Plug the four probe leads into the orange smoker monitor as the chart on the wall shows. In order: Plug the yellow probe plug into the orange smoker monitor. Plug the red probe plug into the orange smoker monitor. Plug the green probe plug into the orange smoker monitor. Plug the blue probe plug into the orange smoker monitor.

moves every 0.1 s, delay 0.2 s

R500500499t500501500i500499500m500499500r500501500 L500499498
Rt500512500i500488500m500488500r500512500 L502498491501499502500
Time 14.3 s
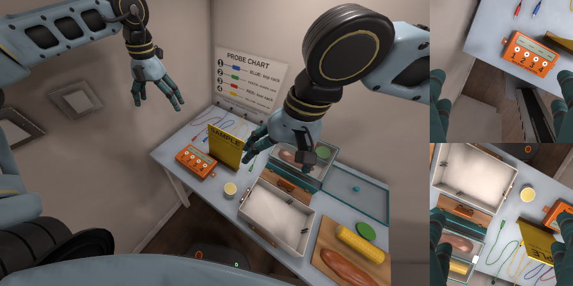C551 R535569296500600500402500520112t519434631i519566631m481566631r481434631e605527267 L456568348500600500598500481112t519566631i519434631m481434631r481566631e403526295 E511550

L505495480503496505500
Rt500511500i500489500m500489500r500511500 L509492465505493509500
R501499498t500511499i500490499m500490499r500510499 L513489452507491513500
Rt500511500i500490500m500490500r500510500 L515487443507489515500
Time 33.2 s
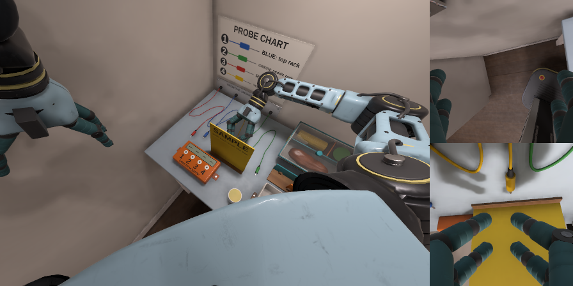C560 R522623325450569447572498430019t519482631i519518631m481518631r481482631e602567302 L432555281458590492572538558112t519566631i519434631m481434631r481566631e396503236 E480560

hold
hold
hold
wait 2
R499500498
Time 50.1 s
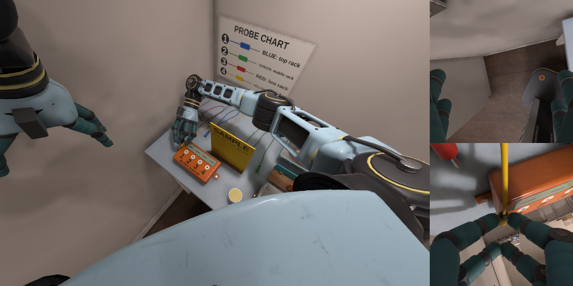C560 R467624325469556423574463444007t518491631i519514632m481506631r481493631e541577318 L432555281458590492572538558112t519566631i519434631m481434631r481566631e396503236 E480560

hold
R502502499
R502503499
hold
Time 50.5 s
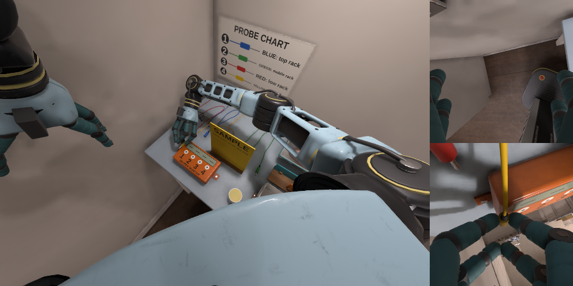C560 R467624325469556423574463444007t518491631i519514632m481506631r481493631e541577318 L432555281458590492572538558112t519566631i519434631m481434631r481566631e396503236 E480560

hold
R501501499
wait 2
R500499499t501503499i499489496m500495498r500505498
R500497500t501507497i499484493m500490495r500510495
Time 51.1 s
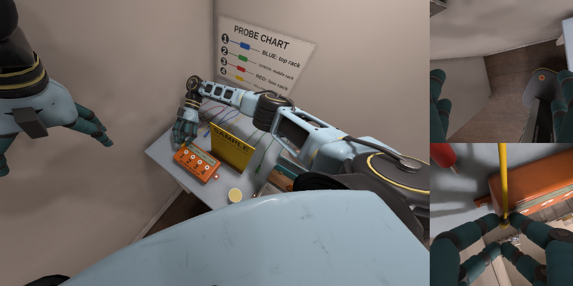C560 R467625324469556423574463444008t518491631i519515632m481506631r481493631e541577318 L432555281458590492572538558112t519566631i519434631m481434631r481566631e396503236 E480560

R498494501t501510496i499479491m500485493r500515493
R497491501i499480491m500486492
R497490500501503496500t500507497i499485494m500491495r500509496
R497490499503506492500t500505498i499490496m500495497r500505497
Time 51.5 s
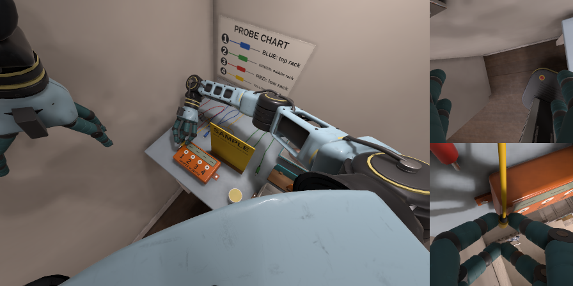C560 R466623325469556423574463444006t519491631i519513631m481505630r481494630e540577318 L432555281458590492572538558112t519566631i519434631m481434631r481566631e396503236 E480560

R496491498504509487500
R495492497505510484500
R494493495506511482500r500506498
R494494493506511481500t500507497i500488495m500493497r500507497
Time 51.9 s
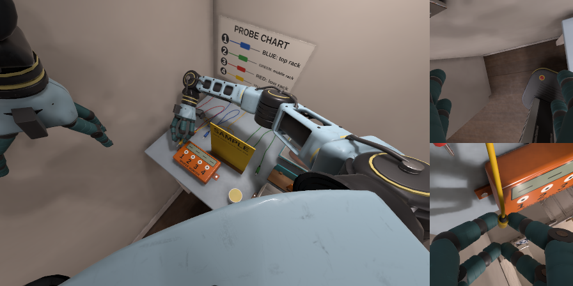C560 R465620325470563428563456436007t519490631i519513631m481505630r481493630e542574320 L432555281458590492572538558112t519566631i519434631m481434631r481566631e396503236 E480560

R496494491506512480500t500508497i500487495m500491496r500509496
R498495489506512480500t500509496i500485494m500489495r500510495
R500495487507512480500t500510496i500483493m500488494r500512494
R501496486507511481500t499511496i500482492m500487494r500513494
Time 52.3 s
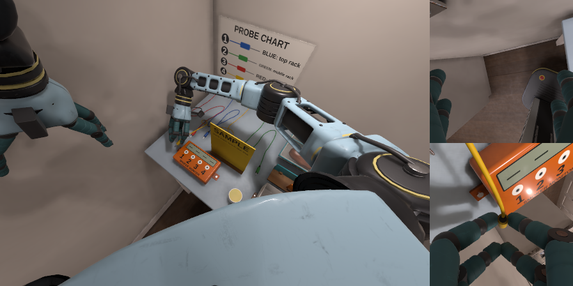C560 R463619322477574437542448425007t519490631i519513631m481505630r481493630e543570321 L432555281458590492572538558112t519566631i519434631m481434631r481566631e396503236 E480560

R503496484506511481500t499511495i500481491m500486493r500514493
R505496483506511481500
R508497482506512480500t500511495
R511497481507512480500
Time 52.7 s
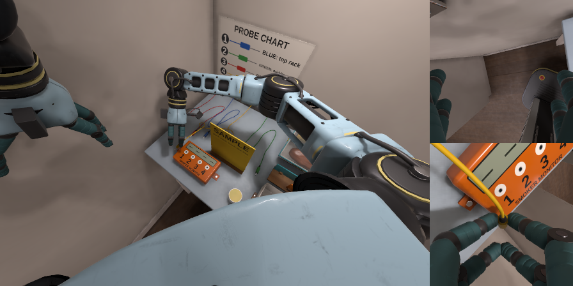C560 R464618318487583445518448417006t518491631i519513631m481505630r481494630e543566322 L432555281458590492572538558112t519566631i519434631m481434631r481566631e396503236 E480560

R514497480507512481500
R516496480507511481500
R519496480507512481500
R522497480507512481500
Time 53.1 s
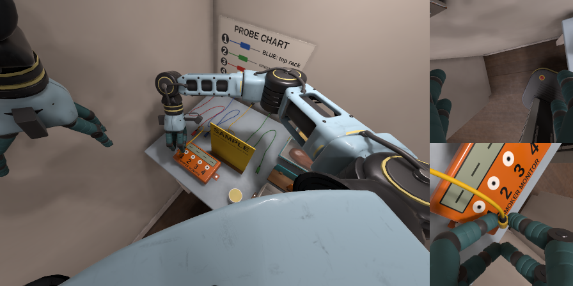C560 R468617311500589454494454412006t518491631i519513631m481505630r481494630e543562323 L432555281458590492572538558112t519566631i519434631m481434631r481566631e396503236 E480560

R525497481507512481500
R527498483507512482500
R529498485507513482500
R530500486507513482500
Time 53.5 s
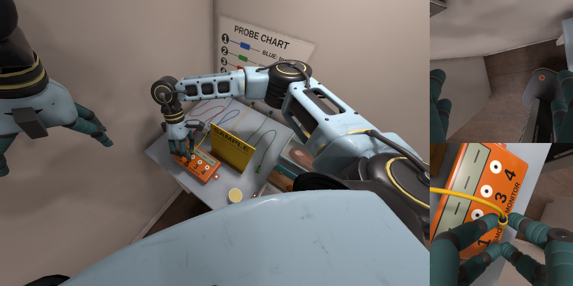C560 R476616305514591460472465411006t518491631i519513631m481505630r481494630e545558324 L432555281458590492572538558112t519566631i519434631m481434631r481566631e396503236 E480560

R530502489507513481500
R528503492507513481500
R523505495506512482500
R517507497505511484500
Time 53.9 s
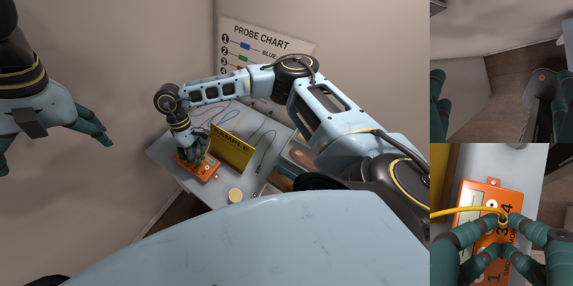C560 R486617301528590465452482414006t518491631i519513631m481505630r481494630e547556325 L432555281458590492572538558112t519566631i519434631m481434631r481566631e396503236 E480560

R510507498504508488500
R506507499503506491500t500509497i500487495m500491496r500509496
R503504499502503495500t500506498i500491497m500495498r500505498
hold
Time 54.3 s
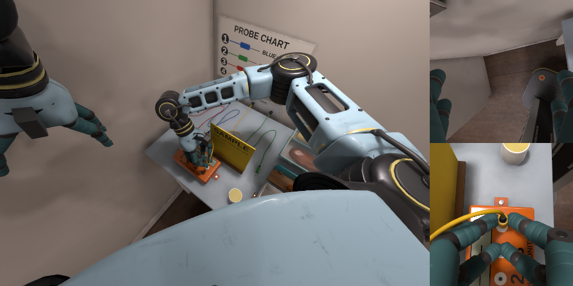C560 R491619301538586466440495420006t518490631i519513631m481505630r481494630e545556324 L432555281458590492572538558112t519566631i519434631m481434631r481566631e396503236 E480560

hold
hold
R499502499502501498500
R498505499504501497500
R498506499
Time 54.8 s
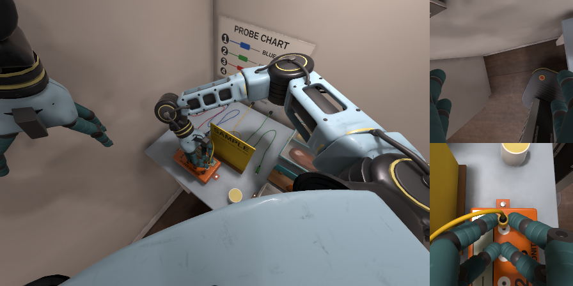C560 R491620301540585466439497421007t518490631i519514632m481505630r481493630e544556324 L432555281458590492572538558112t519566631i519434631m481434631r481566631e396503236 E480560

R499505498
R500504499
R501504499
R501504499
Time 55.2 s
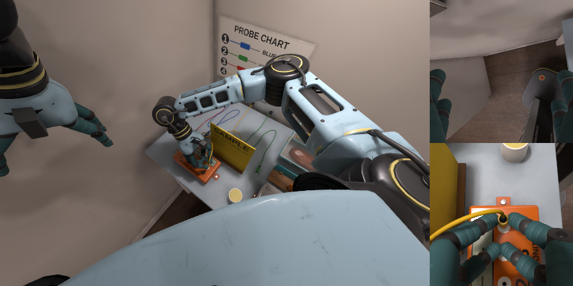C560 R491622300542585469439501421007t518490631i519514632m481505630r481493630e542556324 L432555281458590492572538558112t519566631i519434631m481434631r481566631e396503236 E480560

R501503499
hold
Ri500489496m500493497r500507497
Rt500508496i500488495m500492496r500508496
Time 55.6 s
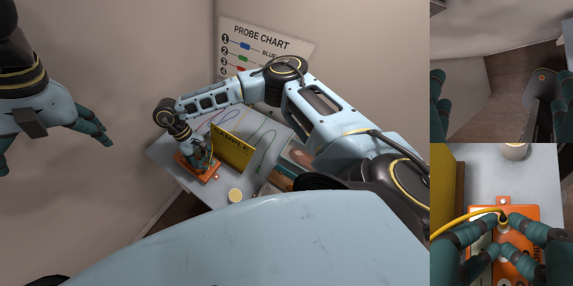C560 R490623300542585469439501421007t518490631i519514632m481505630r481493630e541557324 L432555281458590492572538558112t519566631i519434631m481434631r481566631e396503236 E480560

Rt500509496i500486494m500490495r500510495
Rt500510496i500485494m500489495r500511495
R501500499501500501500t500511495i500482492m500487493r500513493
R501499500505500506500m500486493r500514493
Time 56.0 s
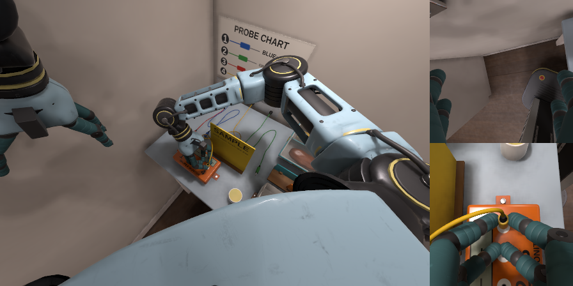C560 R490623300542585469439501421006t518491631i519513631m481505630r481493630e541557324 L432555281458590492572538558112t519566631i519434631m481434631r481566631e396503236 E480560

R500497500509500513500
R500496500512500517500
R501495500513500519500
R501495500514500519500
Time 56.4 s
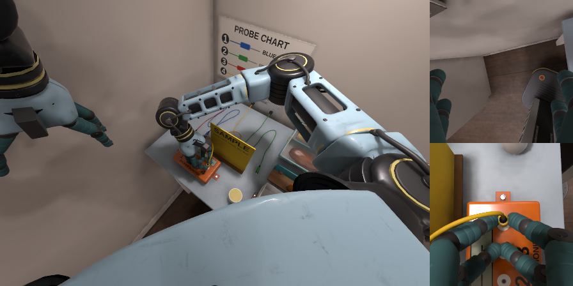C560 R490622301531592477438501421006t518491631i519513631m481505630r481494630e547555325 L432555281458591492572538558112t519566631i519434631m481434631r481566631e396503236 E480560

R501495499513500519500t500510496i500484493m500489494r500511495
R501496498509499513500t500511495i500482492m500487493r500513494
Rt500510496i500484493m500489494r500512495
Rt500509496i500486494m500490495r500510495
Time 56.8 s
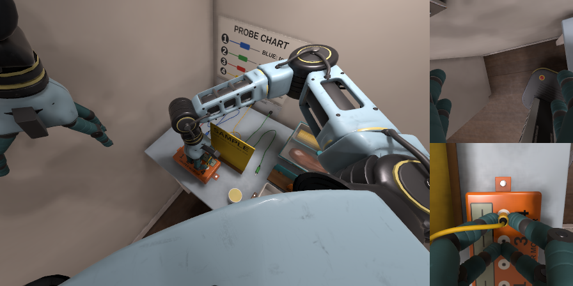C560 R490621301511599491439500421006t519491631i519513631m481505630r481493630e556552326 L432555281458590492572538558112t519566631i519434631m481434631r481566631e396503236 E480560

R500500500t500505498i500491497m500495498r500505498
hold
hold
Rt500506498
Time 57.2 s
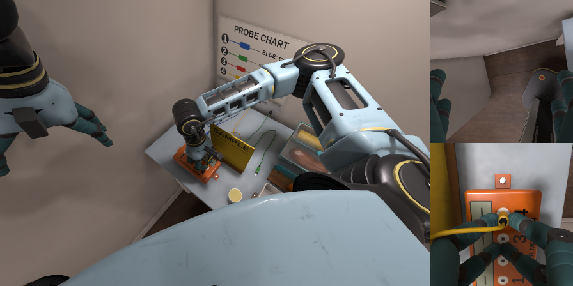C560 R490621301510599492439500421007t519491631i519514632m481505630r481493630e557551325 L432555281458590492572538558112t519566631i519434631m481434631r481566631e396503236 E480560

Rt500509496i500485494m500490495r500510495
R499500500t500511495i500482492m500486493r500514493
R499501501i500481492
R499504500t500511495m500486493
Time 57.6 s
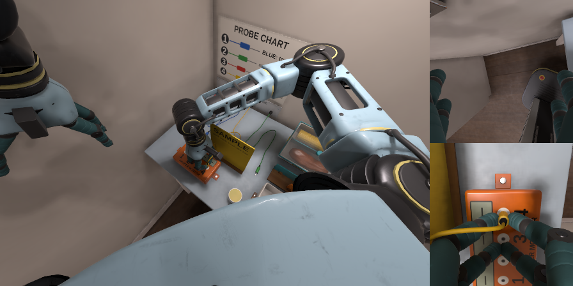C560 R490621301510599492439500421006t519491631i519514632m481505630r481493630e556551325 L432555281458590492572538558112t519566631i519434631m481434631r481566631e396503236 E480560

R500506500
R500509500t500512495i500480491m500485492r500515492
R501511500t500514494i500476489m500482490r500519490
R501512500t500516492i500473486m500479487r500522488
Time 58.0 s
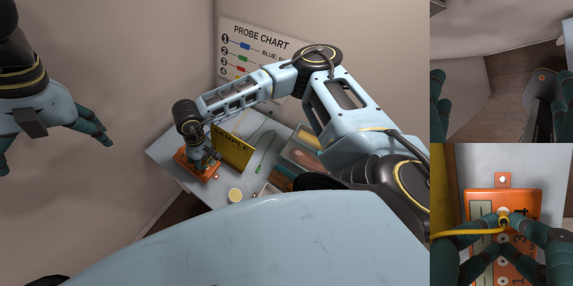C560 R489622302510599492439500421006t519491631i519513631m481505630r481494630e556552326 L432555281458590492572538558112t519566631i519434631m481434631r481566631e396503237 E480560

R501512499t500518490i500471483m500476484r500524485
Rt500520489i500468481m500473482r500527483
Rt499522488i500465478m500471479r500529480
hold
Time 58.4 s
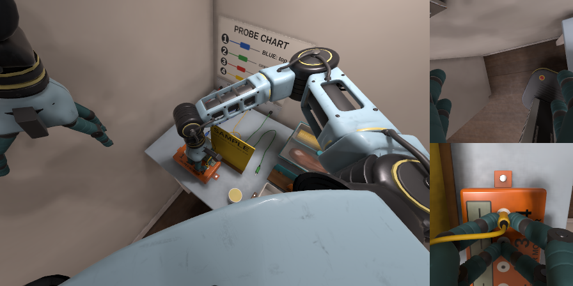C560 R489625302510599492439500421005t519492630i519513631m481504630r481494630e556554326 L432555281458590492572538558112t519566631i519434631m481434631r481566631e396503237 E480560

hold
hold
R501504500
R501506500
